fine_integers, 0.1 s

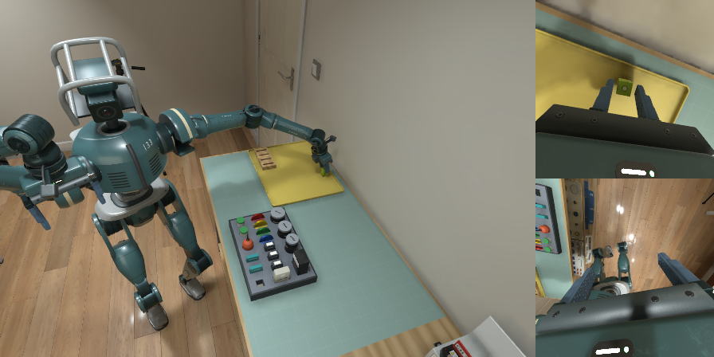R 355 -218 455, 0 0 -100, 0 -100 0, 110. L 365 777 53, 10 33 -94, 95 -30 0, 38. Base. Camera 1002 -220 984, -54 52 -66, 68 73 2
35491,-21803,45464,-31413,0,-2,11000,36508,77740,5272,-23476,-17132,-4100,3770,0,0,0

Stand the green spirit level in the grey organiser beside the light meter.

35490,-21806,45466,-31413,0,-2,11000,36513,77732,5305,-23479,-17134,-4099,1770,-5,-3,1
